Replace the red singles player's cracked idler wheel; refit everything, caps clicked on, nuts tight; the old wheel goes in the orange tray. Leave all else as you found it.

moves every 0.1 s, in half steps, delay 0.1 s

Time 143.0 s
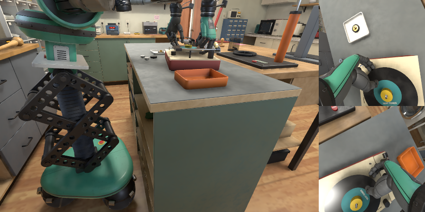C528 R550527458467580550544560433035t515522624i523572625m507571625r490540566l478539559e504477381 L529527490531580449541440431035t515478624i524428625m506428625r490460566l478461559e446476527

R494500509513500508500 L504500492487500492500
R494500509512500507500 L506500491488500493500
R494498509508500504500e500494500 L506498491492500496500
R492498510e501496502 L505498489495500496500
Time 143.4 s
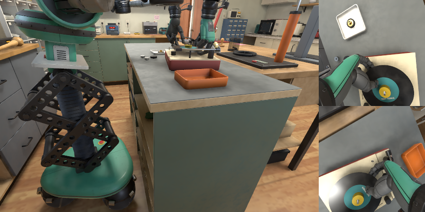C528 R548527460463573557541568439035t515522624i523572625m507571625r490540566l479539559e504479379 L530527488535574442538432437035t515478624i524428625m506428625r490460566l478461559e444478530

R494496509e501498504 L504498488e505496497
Re500504500 L505500489m501502500
Li500503500
Rm499498500 Li500505499m500504499
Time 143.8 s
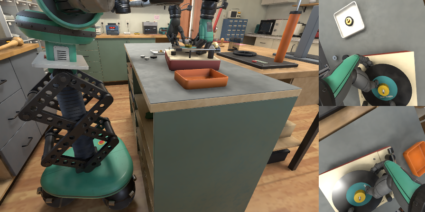C528 R547527462462572558540569440036t515522624i523573625m507573625r490540566l478539559e504478380 L531527487536572441537431438039t515478624i524425626m506425626r490460566l478461559e444478530

Li500506499m500505499
R500500500 Li499507499m500506499
R498500501i500498500m500497500 Lm500506499
L502498489i499507499m500507499
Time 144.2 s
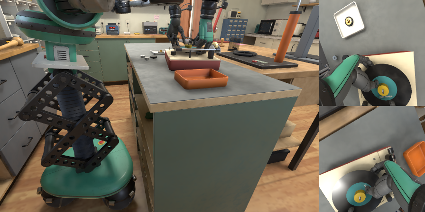C528 R547527462462572558540569440036t515522624i523573625m506573626r490540566l479539559e504478380 L531527487536572441538431438038t515478624i525425626m507425626r490460566l478461559e444478530

Li499508499
R498498501 Lm499507499
Rm500496499 Li499508499m499508498
Li498509499
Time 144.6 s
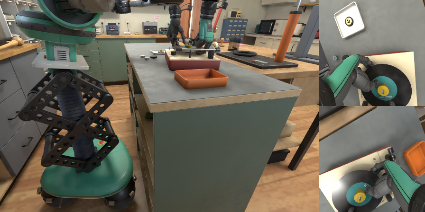C528 R547527462462572558540569440036t515522624i524573626m506573626r490540566l478539559e504478380 L531527487536572441538431438037t515478624i524426626m507426626r490460566l478461559e445478530

Ri500497500 Lm500508498
R497490499 L503490486
R497484499 L503482486i499509498m500508498
R498478501i500497499m500495498 L503476486i499510498m500509498
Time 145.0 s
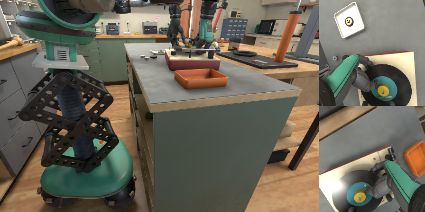C528 R547526462462572557540569440037t515522624i524573626m506574626r490540566l478539559e504478380 L531527487536573441538431438037t515478624i523426626m506426625r490460566l478461559e445477530

R498476501 L503474486
R498478501i500497499m500494498 L503478486i499510498
R500484500i500497499 L503484486m500509498
R500490500 L503490486
